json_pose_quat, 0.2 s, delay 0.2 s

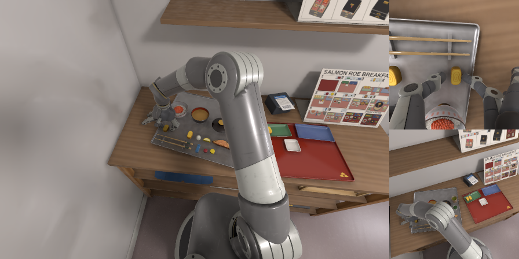R 505 429 31, 1 7 -100, 14 99 7, 35, tips 0 -30 176, 30 124 157, 0 28 178, -30 124 157. Base. Camera 11 170 766, 56 11 -82, 19 -98 0
{"arm": {"position": [0.505, 0.429, 0.031], "rotation": [0.000, 0.070, 0.997, 0.035], "gripper": 0.035, "thumb": [0.000, -0.030, 0.176], "index": [0.030, 0.124, 0.157], "middle": [0.000, 0.028, 0.178], "ring": [-0.030, 0.124, 0.157]}, "base": [0.000, 0.000, 0.000]}

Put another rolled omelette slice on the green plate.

{"arm": {"position": [0.505, 0.430, 0.029], "gripper": 0.030, "thumb": [0.000, -0.026, 0.176], "index": [0.030, 0.125, 0.158], "middle": [0.000, 0.024, 0.178], "ring": [-0.030, 0.124, 0.158]}}
